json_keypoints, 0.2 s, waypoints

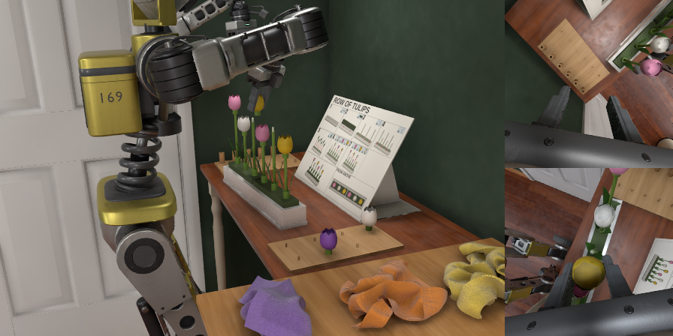R 328 206 287, -22 31 -93, 81 59 0, 38. L 381 488 393, 5 -7 -100, -81 -59 0, 52. Base. Camera -81 -1122 546, 27 91 -31, 96 -29 -4
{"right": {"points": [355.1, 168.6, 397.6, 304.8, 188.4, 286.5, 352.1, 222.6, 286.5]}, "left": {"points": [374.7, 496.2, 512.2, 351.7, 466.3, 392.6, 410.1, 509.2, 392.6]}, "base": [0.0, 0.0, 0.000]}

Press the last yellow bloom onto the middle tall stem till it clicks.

{"right": {"points": [349.7, 182.7, 394.6, 303.5, 205.3, 283.5, 342.6, 233.7, 283.5]}, "left": {"points": [374.7, 496.4, 511.9, 351.7, 466.5, 392.4, 410.0, 509.4, 392.3]}, "base": [-0.2, 0.0, 0.000]}
